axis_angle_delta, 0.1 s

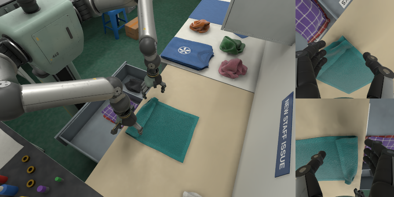R 561 -113 869, 3 4 -100, -100 1 -3, 92, tips 0 -56 145, 23 53 147, 0 54 147, -23 54 147. L 557 135 872, 1 0 -100, 76 65 0, 88, tips 0 54 145, 23 -52 147, 0 -52 147, -23 -52 147. Base. Camera 832 -357 1592, -32 49 -81, 87 49 -4

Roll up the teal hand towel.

right position: -0.1 0.7 -0.3; rotation: -0.03 -1.00 -0.01 0.3; gripper: 9.2; thumb: 0.0 0.0 0.0; index: 0.0 0.0 0.0; middle: 0.0 0.0 0.0; ring: 0.0 0.0 0.0
left position: -0.1 -0.7 -0.4; rotation: 0.00 0.01 -1.00 8.5; gripper: 8.9; thumb: 0.0 0.0 -0.1; index: 0.0 0.0 0.0; middle: 0.0 0.0 0.0; ring: 0.0 0.0 0.0
base: 0.0 0.0 0.0
